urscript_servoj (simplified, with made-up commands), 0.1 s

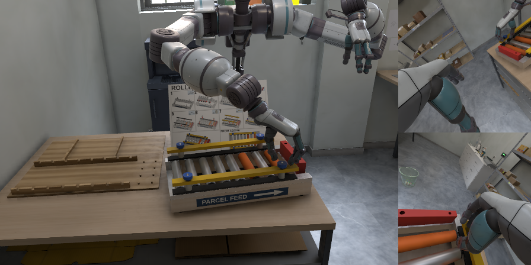R joints 105 23 -100 64 114 -43 -32, 888 9 985, 1 5 -100, 47 88 5, 34, tips 22 31 153, 33 85 155, 9 86 155. L joints 37 69 5 135 66 -94 40, 524 378 1180, 0 0 -100, -100 0 0, 119, tips 21 14 152, 30 -130 154, 6 -130 154. Torso joints 511. Base. Camera 1812 -272 1512, -91 1 -42, 4 100 -5
right: servoj([1.8361, 0.4067, -1.7470, 1.1128, 1.9840, -0.7461, -0.5629])
right: rq_move(181)
right: set_thumb([0.022, 0.031, 0.153])
right: set_index([0.033, 0.085, 0.155])
right: set_middle([0.009, 0.086, 0.155])
left: servoj([0.6432, 1.1986, 0.0917, 2.3643, 1.1460, -1.6477, 0.6990])
left: rq_move(0)
left: set_thumb([0.021, 0.014, 0.152])
left: set_index([0.030, -0.130, 0.154])
left: set_middle([0.006, -0.130, 0.154])
set_torso([0.511])
set_base([0.000, 0.000, 0.0000])

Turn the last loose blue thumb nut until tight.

right: servoj([1.8135, 0.4231, -1.7070, 1.0645, 2.0095, -0.7893, -0.6346])
right: set_middle([0.009, 0.085, 0.155])
left: servoj([0.6531, 1.1992, 0.0800, 2.3624, 1.1440, -1.6488, 0.7004])
set_base([0.000, 0.000, 0.0010])
